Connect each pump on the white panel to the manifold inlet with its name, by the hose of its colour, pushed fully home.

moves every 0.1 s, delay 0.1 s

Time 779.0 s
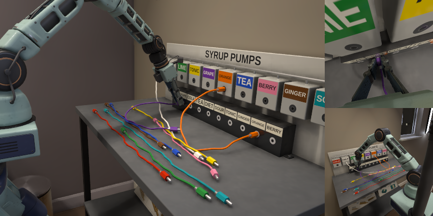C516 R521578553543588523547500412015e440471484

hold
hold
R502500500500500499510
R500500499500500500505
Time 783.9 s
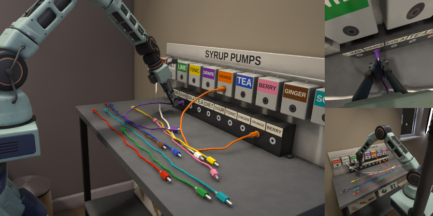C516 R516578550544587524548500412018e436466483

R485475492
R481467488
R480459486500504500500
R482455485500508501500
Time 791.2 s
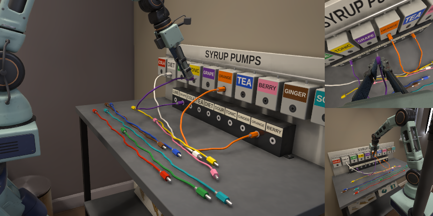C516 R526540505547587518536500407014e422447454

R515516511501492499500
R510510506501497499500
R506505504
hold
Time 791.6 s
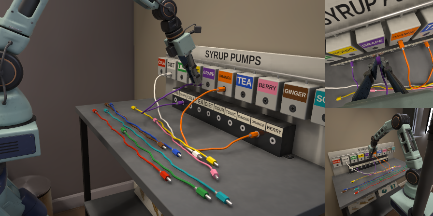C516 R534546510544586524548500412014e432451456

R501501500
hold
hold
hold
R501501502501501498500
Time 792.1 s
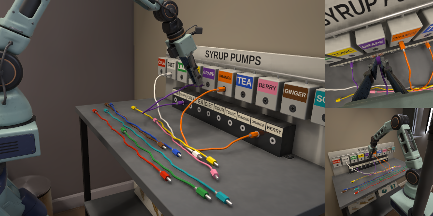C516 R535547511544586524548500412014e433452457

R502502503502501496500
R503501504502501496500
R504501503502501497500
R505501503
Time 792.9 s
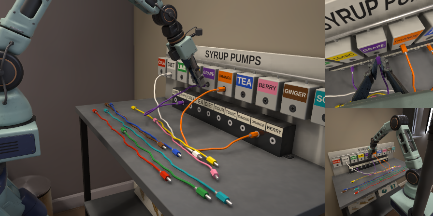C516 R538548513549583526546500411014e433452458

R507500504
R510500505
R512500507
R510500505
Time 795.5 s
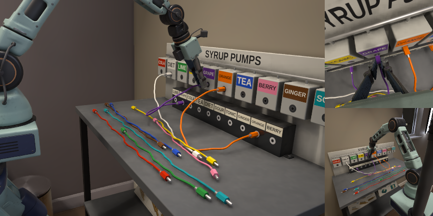C516 R540550514544587524547500412014e438456460

R510499505
R513499507
R516498508
R518498509
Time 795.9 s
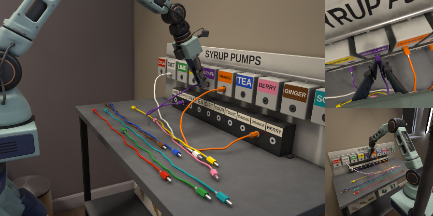C516 R540549515542588522547500411013e439457461

R518499509
R516499508
R511500505
R506500502
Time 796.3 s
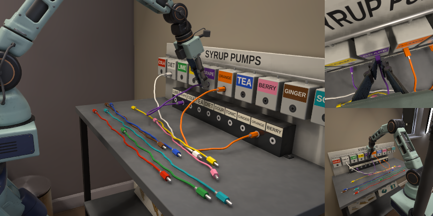C516 R541549515542588522547500412013e441458461

R505500501
R504499501
R504499501
hold
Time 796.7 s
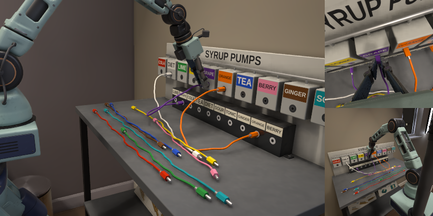C516 R541550515543587523547500412013e439457461

hold
R502499500500501499513
R499498498
R494494495
R490488492
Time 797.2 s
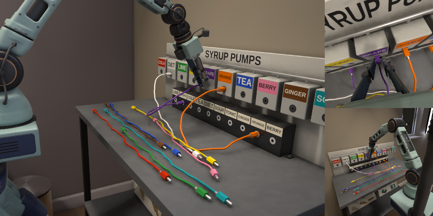C516 R541549514544587523546500411027e439456461

R489483485500504499500
R489481477500509500500
R492486471500513500500
R497493466500517500500
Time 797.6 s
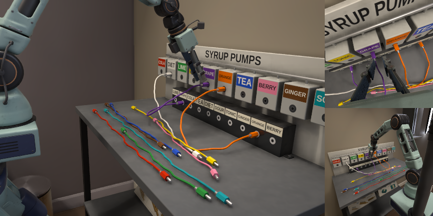C516 R536542507547586519538500407027e431451457

R499498464500519500500
R500501464500518500500
R500503465500518500500
R500504464500519501500
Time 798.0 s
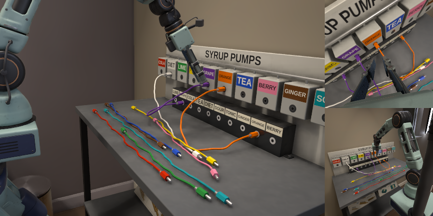C516 R535541491550586506512500401027e425448457

R500504464499519501500
R500505464499518500500
R500507465499518500500
R500507466500518500500
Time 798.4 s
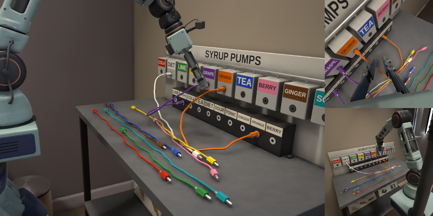C516 R535543475550586492484500401027e423448458

R500508465500519500500
R500508465500518500500
R501510466499518500500
R501511466499518500500
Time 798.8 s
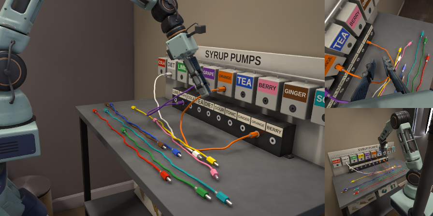C516 R535547460545587479457501410027e425449460

R501512466500518500500
R501514466500519500500
R501517467500519500500
R501520471500518500500
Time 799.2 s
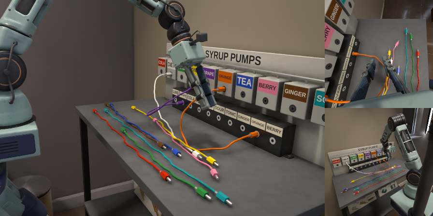C516 R535553445537587467434500425027e430452463

R501523472499518500500
R502526477499517500500
R502527483500516499500
R501526488500514499500
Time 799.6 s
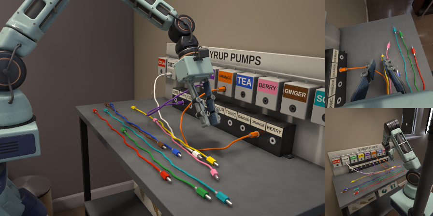C516 R535563434527587458416500446027e438459468

R500520493500509500500
R500515496500505500500
R500509499
R500504500
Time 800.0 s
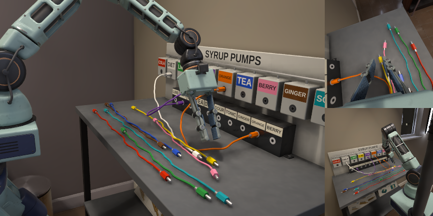C516 R535572431522587455410500457027e445466472

R500501501500500500500
hold
R500500500
hold
R500501499500500500494
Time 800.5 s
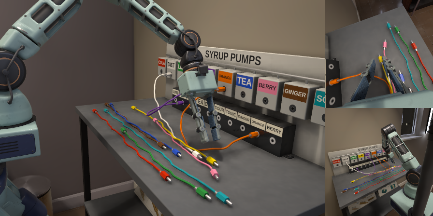C516 R535572432522586455410500457027e446467472

R501505496503497502500
R502510492505495504500
R503517490505494504500
R503522493505495503500
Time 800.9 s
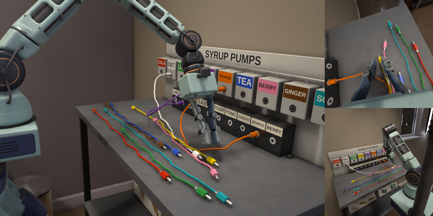C516 R536574430521589459411499453021e447466468

R501521496503497502500
R500516498
R500510501
R500506501
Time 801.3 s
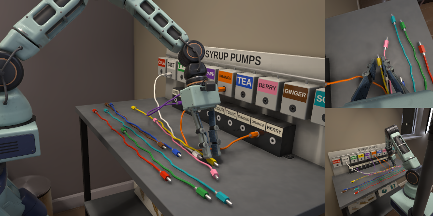C516 R537583428520591464414499449021e452468465

R503503501
R504501503
R503502504
R500503503
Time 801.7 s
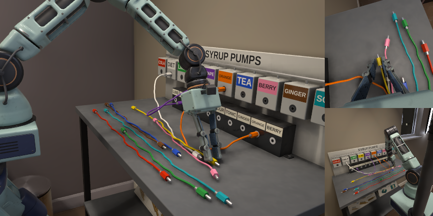C516 R538585428520591464414499449021e453470465

R499504502
hold
R500502500
R500501500500500501479
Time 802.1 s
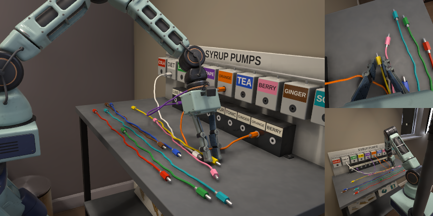C516 R538586429520591464414499449021e454470466

hold
hold
hold
hold
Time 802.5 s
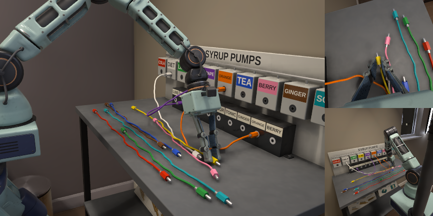C516 R537586429520591464414498449016e454471466

hold
hold
hold
R500491500
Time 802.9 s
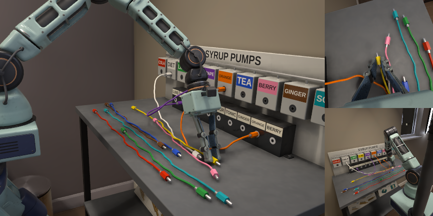C516 R537586429520591464414498449015e454471466

R500481499
R500470499
R501461497
R503455491500497500500
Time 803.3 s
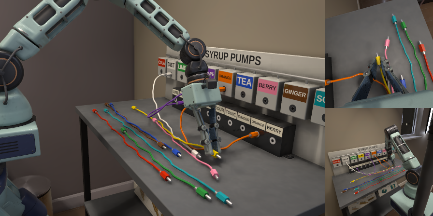C516 R537579429520591464414499449015e451467465

R504455482500494500500
R506459472499490500500
R508462467499486499500
R507461469499484499500
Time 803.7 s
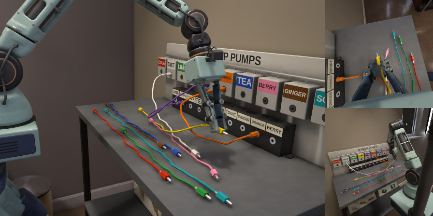C516 R539560422523591466419499441015e444459457

R506457471499483499500
R507459470499483499500
R509463466500483499500
R514471462500484500500
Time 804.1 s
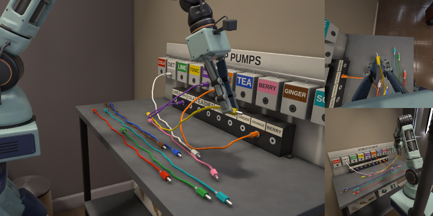C516 R542542409533590472436499423015e437452445

R518481467499484499500
R517489498499483499500
R511494532499482499500
R505498551499483498500
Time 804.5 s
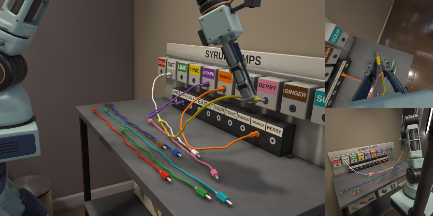C516 R548533398540590481458500409015e438452435

R501503554500483498500
R499506554500482499500
R498507553500482500500
R498507552501483499500
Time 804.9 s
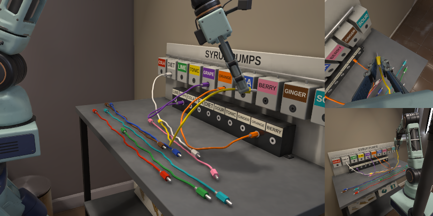C516 R550533420546588491483499401015e434450438

R497507554501482499500
R497507553501482499500
R497507552501483499500
R498508552501483499500
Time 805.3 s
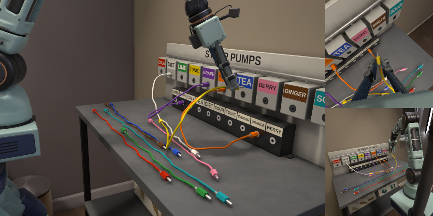C516 R549536444548588504510499401015e432449440

R498509552501483499500
R499512551501483499500
R500516549501483499500
R503527538501487500500
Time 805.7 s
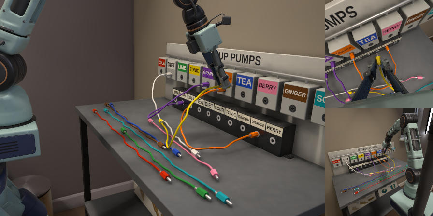C516 R549540466547587517535499406015e435450442

R505539527501492500500
R504547514
R502550504500499499500
R500547500
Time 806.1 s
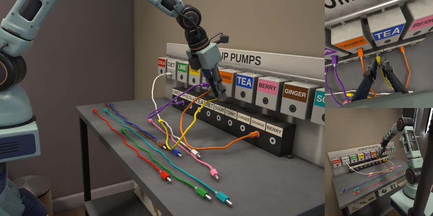C516 R551556479544587524547500412015e444456443

R499541499
R500529499
R501519500
R500510500
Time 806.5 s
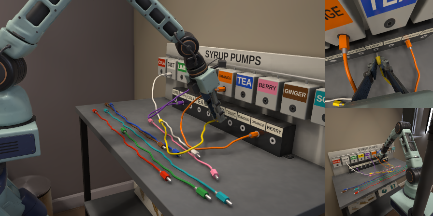C516 R551573479545586524548500412015e451462443

R500505500
hold
hold
hold
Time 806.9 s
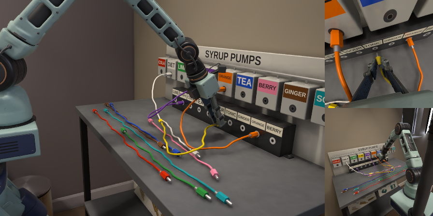C516 R551576479545586524548500412015e453463443

hold
hold
R503501502499500502500
R505502505499500503500
R506503506499500503500
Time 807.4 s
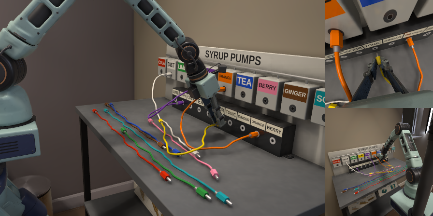C516 R551576479544587523548500412015e453464444

R506502505499500501500
R506501504
R505501503
R505500502
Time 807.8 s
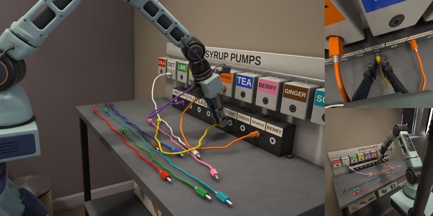C516 R554577482541588522548500412015e456466447

R505500503
R506500504
R507500504
R509499505500500500500
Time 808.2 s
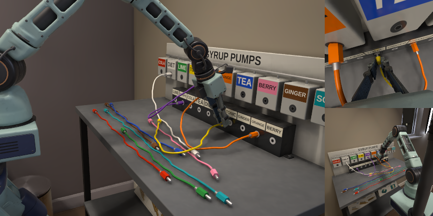C516 R556577483541589522548500412015e457468448

R511499506
R513499507
R513499508
R516499509
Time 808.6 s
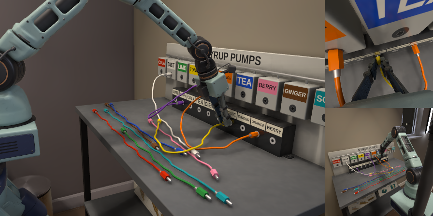C516 R558577483539590521548500412015e459470449

R518498510
R517499510
R514499508
R510499505
